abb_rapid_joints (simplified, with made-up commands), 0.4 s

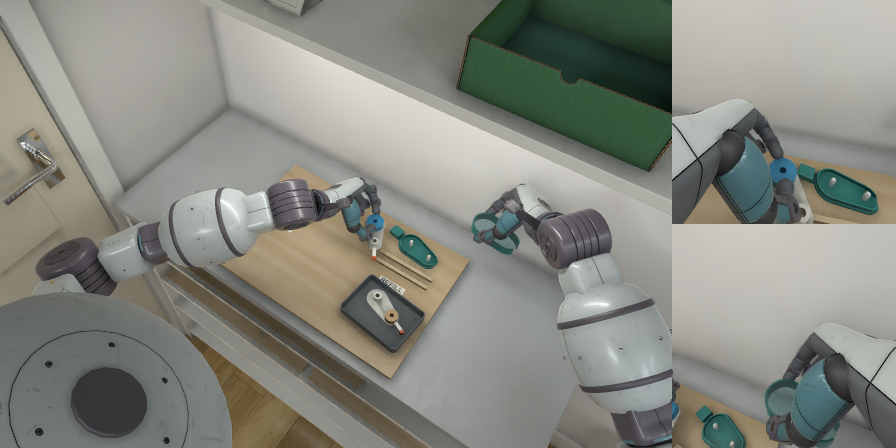R joints 73 67 -25 110 70 -65 56, 765 -374 158, 12 50 -86, 96 -26 -1, 32, tips 21 22 153, 22 93 154, 9 56 78. L joints 95 26 -65 105 40 -62 86, 786 -145 63, 0 -61 -79, -100 -1 0, 18, tips 24 -31 134, 26 -83 136, 9 -56 79. Torso joints 317. Base. Camera 87 -212 1008, 58 13 -81, 22 -97 0
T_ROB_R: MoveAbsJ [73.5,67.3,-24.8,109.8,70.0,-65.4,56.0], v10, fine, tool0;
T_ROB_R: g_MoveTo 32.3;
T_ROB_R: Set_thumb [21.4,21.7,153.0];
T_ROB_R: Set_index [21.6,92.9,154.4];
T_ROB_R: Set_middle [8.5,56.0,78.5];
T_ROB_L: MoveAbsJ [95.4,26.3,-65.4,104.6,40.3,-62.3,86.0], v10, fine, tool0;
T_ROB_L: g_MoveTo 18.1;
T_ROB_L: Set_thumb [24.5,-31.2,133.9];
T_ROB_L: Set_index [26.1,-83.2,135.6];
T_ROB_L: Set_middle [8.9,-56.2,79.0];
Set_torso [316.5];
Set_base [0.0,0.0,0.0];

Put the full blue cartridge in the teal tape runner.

T_ROB_R: MoveAbsJ [73.4,67.4,-24.8,109.7,70.0,-65.3,56.0], v10, fine, tool0;
T_ROB_R: g_MoveTo 17.3;
T_ROB_R: Set_thumb [24.0,52.6,146.1];
T_ROB_R: Set_index [26.2,61.7,146.4];
T_ROB_R: Set_middle [8.5,56.0,78.4];
T_ROB_L: MoveAbsJ [93.9,18.2,-66.3,105.9,23.2,-79.2,105.4], v100, fine, tool0;
T_ROB_L: g_MoveTo 2.6;
T_ROB_L: Set_thumb [25.4,-46.2,127.9];
T_ROB_L: Set_index [28.5,-68.3,128.7];
Set_base [-0.1,-0.1,0.0];
